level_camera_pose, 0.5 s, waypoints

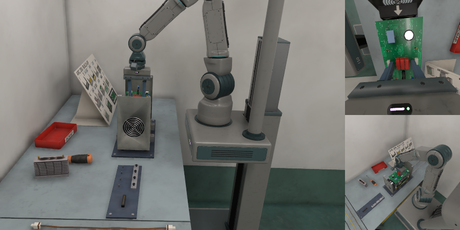R -130 439 1289, 0 100 0, -100 0 -4, 47. Base. Camera 639, 2 38 93, 100 -6 0
R467610572500600500400500496047 B500500500

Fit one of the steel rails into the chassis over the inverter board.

R467602574500600500400500496047
